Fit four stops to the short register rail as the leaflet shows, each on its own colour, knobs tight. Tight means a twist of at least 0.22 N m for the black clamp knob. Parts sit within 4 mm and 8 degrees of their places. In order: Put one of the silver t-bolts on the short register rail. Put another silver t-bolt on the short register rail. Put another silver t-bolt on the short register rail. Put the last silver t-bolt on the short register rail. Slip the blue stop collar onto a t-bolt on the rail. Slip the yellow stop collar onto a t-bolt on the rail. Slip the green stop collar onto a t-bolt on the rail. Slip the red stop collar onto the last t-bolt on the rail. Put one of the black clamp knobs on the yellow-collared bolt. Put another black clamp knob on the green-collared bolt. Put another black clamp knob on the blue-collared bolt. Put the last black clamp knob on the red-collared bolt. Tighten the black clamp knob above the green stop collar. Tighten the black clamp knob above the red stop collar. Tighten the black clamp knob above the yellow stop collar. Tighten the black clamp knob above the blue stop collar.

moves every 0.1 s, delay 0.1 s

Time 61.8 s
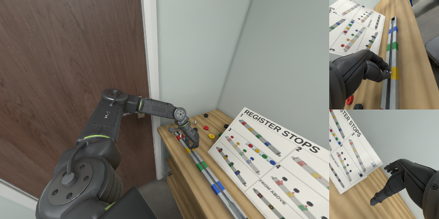C535 R622561242500600500571500570081t513490603i518589604m503590605r489590602l476588586e604538152 L537627343500600500415500552004t513470604i520456605m506451605r491465550l481465544e450558343

L502465507500473500500t500501500i500498500m500499500
L506469518500466500500t500508500i500488500m500492500r500500502l500500501e490482496
L510478531500463500500t500507500r500502503l501502503e501484499
L514488541500461499500e509485501
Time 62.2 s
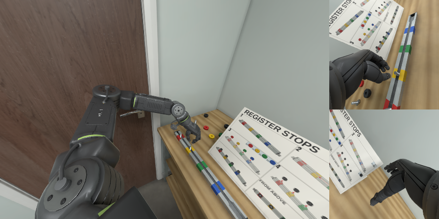C535 R622561243500600500571500570081t513490603i518589604m503590605r489590602l476588586e604537153 L539617349499600500402499519016t512475604i520447605m506446605r491466551l481466545e447553342

L517494547500461499500r500501503l500501502
L517498549500462499500t500501500l500500501
L517499550500462500500l500500501e524497505
L517499550501462500500r500500501l501500501e530501506
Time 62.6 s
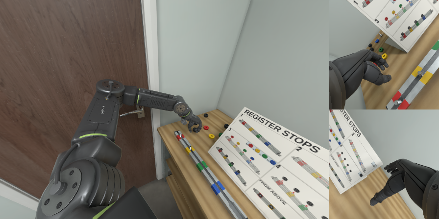C535 R622561242500600500571500570081t513490603i518589604m503590605r489590602l476588586e604537153 L545615365500600499403500474021t513477604i520444605m506444605r491467554l482467548e453549343

L517500550501461500500r500500501l501500501e532501505
L518500550501461500500l501500501e538499504
L518500551501461500500r500499501l500500502e544499503
L518499551501462500500e548500501
